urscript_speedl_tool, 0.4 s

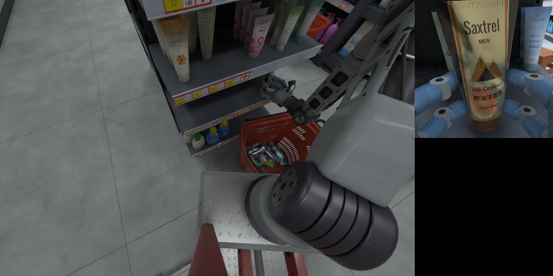R 312 521 572, -43 14 89, 90 2 43, 45, tips 18 -30 146, 18 31 146, -18 28 146, -18 -27 145. Base. Camera 1104, 0 90 44, 100 0 0

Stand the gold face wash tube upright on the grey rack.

speedl(in_tool([-0.012, 0.000, 0.005, 0.00, -0.05, 0.00]), a=5)
rq_move(193)
set_thumb([0.000, 0.000, 0.000])
set_index([0.000, 0.000, 0.000])
set_middle([0.000, 0.000, 0.000])
set_ring([0.000, 0.000, 0.000])
set_base([0.000, 0.000, 0.000])
